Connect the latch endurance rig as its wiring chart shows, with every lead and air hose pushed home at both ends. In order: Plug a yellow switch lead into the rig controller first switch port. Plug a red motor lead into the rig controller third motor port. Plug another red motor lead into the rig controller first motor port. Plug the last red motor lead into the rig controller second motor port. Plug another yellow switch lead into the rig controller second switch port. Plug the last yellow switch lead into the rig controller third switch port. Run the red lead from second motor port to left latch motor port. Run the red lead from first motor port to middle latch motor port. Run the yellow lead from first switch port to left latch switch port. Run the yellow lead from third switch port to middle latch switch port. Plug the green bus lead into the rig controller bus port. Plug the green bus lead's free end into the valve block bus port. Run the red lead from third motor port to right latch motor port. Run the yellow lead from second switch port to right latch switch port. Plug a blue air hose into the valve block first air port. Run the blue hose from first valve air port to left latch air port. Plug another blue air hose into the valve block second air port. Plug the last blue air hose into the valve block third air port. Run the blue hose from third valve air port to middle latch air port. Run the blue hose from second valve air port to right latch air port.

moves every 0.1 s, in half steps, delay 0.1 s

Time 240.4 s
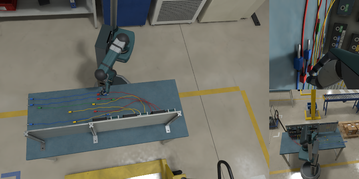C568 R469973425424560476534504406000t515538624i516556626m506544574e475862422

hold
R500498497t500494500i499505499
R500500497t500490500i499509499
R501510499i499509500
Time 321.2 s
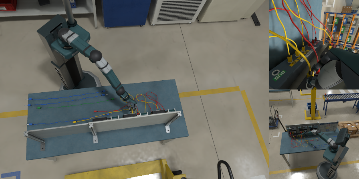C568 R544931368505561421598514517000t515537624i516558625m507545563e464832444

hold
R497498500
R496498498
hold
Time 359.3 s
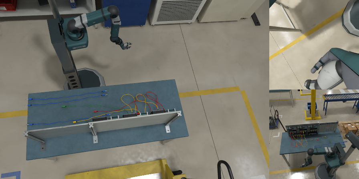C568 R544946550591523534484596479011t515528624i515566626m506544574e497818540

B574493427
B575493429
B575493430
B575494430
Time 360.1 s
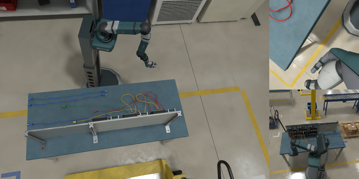C568 R606946491597523493476596488011t515528624i515566626m506544574e560818503

B564495441
B559496445
B555496450
B550497455
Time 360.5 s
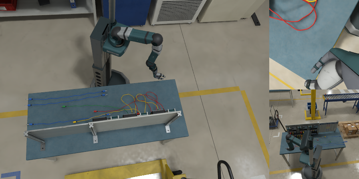C568 R625946459594523475474596492011t515528624i515566626m506544574e581818479

R499498501 B545497460
B539498466
B534498473
B527499480
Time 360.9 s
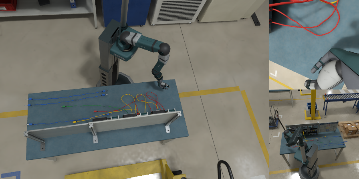C568 R634946433590523462473596496011t515528624i515566626m506544574e593818459

B520499486
R498498504 B513499491
B507499496
hold
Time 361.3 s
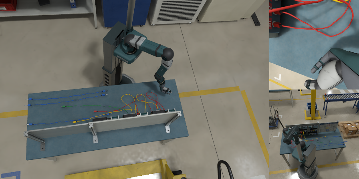C568 R638946422587523457473596498011t515528624i515566626m506544574e599818450

hold
hold
hold
hold
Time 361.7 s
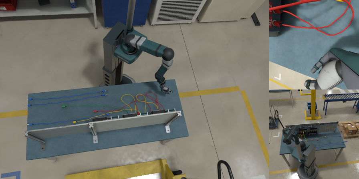C568 R638946423587523457473596498011t515528624i515566626m506544574e600818450

hold
hold
hold
hold
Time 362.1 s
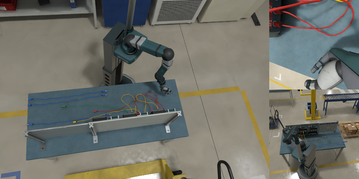C568 R638946422587523457473596498011t515528624i515566626m506544574e599818450

R480470496491492505500
R459438494481484509500
R435422489474480513500
R419428485470478517500
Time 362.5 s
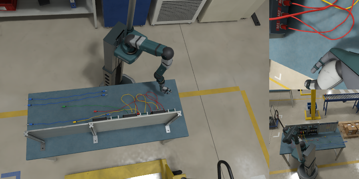C568 R634940421589524461470595490011t515528624i515566626m506544574e596812449

R403454483468480518500
R392486483468484521500
R388514481471488521500
R389532483475494520500
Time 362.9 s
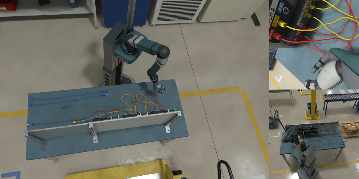C568 R615930419590528468461585465011t515528624i515566626m506544574e586804443

R390542484478498520500
R390542484478500523500
R387540484479500525500
R386534485481502526500
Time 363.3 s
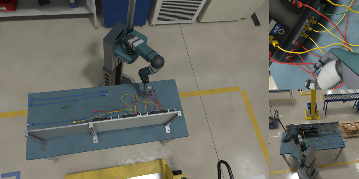C568 R592938416586537466450570450011t515528624i515566626m506544574e577816428

R385526484482504528500
R385518484483506529500
R385512484485508530500
R385506484487508533500
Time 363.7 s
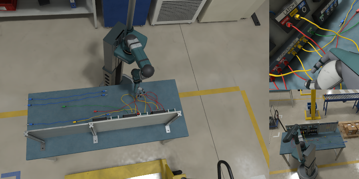C568 R568944413577549458436551443011t515528624i515566626m506544574e559827416

R383502485489508535500
R383498485491508535500
R383498485496508537500
R385500484498508537500
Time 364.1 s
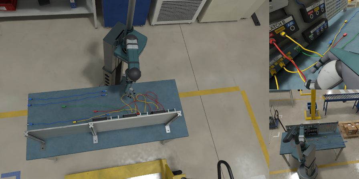C568 R543945409560562450423529443011t515528624i515566626m506544574e534830411

R385500484501506537500
R385498484503504538500
R385498484505502538500
R385500484508500539500
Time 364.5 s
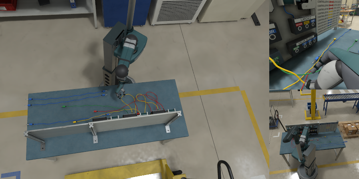C568 R519946406539576449416507446011t515528624i515566626m506544574e511826414

R385500484510498537500
R385500484513496537500
R385500484515494537500
R385498484515492537500
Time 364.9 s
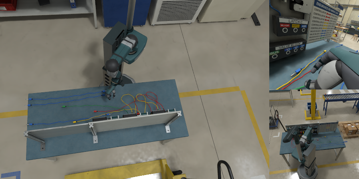C568 R494946402518588455418488445011t515528624i515566626m506544574e495821422

R386498485517490536500
R385500484520490536500
R385504484521488535500
R385506484521486535500
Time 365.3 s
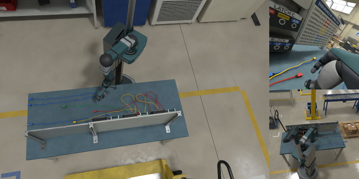C568 R469947399496594467427475437011t515528624i515566626m506544574e485817430

R387510484521486535500
R387516484523486534500
R387522484525484534500
R390526484525484534500
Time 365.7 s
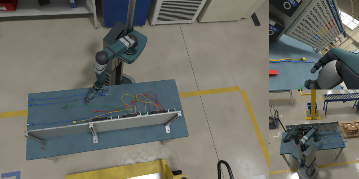C568 R444949396475595481441470425011t515528624i515566626m506544574e477820435

R390528484526484531500
R390530484526484531500
R393532484527482532500
R393534484528482531500
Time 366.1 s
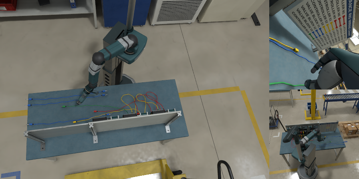C568 R420955393455589495458474413011t515528624i515566626m506544574e470829438

R393534484527482529500
R395534483527482529500
R406530486526484528500
R423524487520486522500
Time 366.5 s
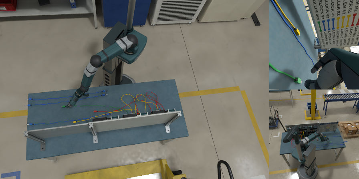C568 R396962390437577505474486404011t515528624i515566626m506544574e466845441

R456514491512492513500
R487506495
hold
hold
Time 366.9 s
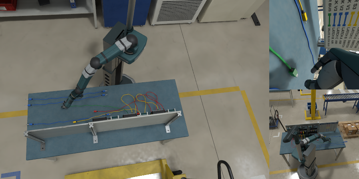C568 R385965388428569509482493402011t515528624i515566626m506544574e465855443

hold
hold
hold
R500502500
R500502500
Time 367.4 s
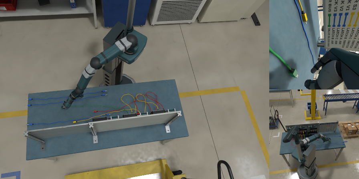C568 R385965388428569508482493402011t515528624i515566626m506544574e465855443

hold
hold
R500520500500502497500
R500540500499504493500
